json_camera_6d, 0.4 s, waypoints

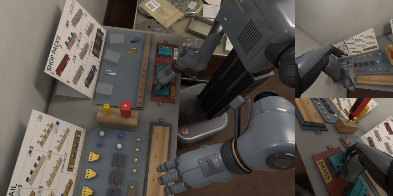R 84 -61 1177, -6 36 93, -91 36 -19, 4, tips 17 31 108, 25 60 109, 6 44 75, -13 40 67. L 90 156 525, -6 36 93, 94 -30 17, 96, tips 17 13 122, 29 -106 123, 6 -107 125, -18 -107 121. Base. Camera 1097, 6 -36 -93
{"right": {"position": [0.084, -0.061, 1.177], "rotation": [0.402, 0.862, -0.308, -0.914, 0.357, -0.194], "gripper": 0.004, "thumb": [0.017, 0.031, 0.108], "index": [0.025, 0.060, 0.109], "middle": [0.006, 0.044, 0.075], "ring": [-0.013, 0.040, 0.067]}, "left": {"position": [0.090, 0.156, 0.525], "rotation": [-0.341, -0.884, 0.319, 0.938, -0.300, 0.171], "gripper": 0.096, "thumb": [0.017, 0.013, 0.122], "index": [0.029, -0.106, 0.123], "middle": [0.006, -0.107, 0.125], "ring": [-0.018, -0.107, 0.121]}, "base": [0.000, 0.000, 0.000]}

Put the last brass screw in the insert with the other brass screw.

{"right": {"position": [0.083, -0.058, 1.186], "rotation": [0.399, 0.863, -0.311, -0.915, 0.353, -0.194], "gripper": 0.004, "thumb": [0.017, 0.032, 0.108], "index": [0.025, 0.061, 0.109], "middle": [0.006, 0.044, 0.075], "ring": [-0.013, 0.040, 0.066]}, "left": {"position": [0.090, 0.155, 0.525], "rotation": [-0.341, -0.884, 0.319, 0.939, -0.300, 0.171], "gripper": 0.096, "thumb": [0.017, 0.013, 0.122], "index": [0.029, -0.106, 0.123], "middle": [0.006, -0.107, 0.125], "ring": [-0.018, -0.107, 0.121]}, "base": [0.000, 0.000, 0.000]}
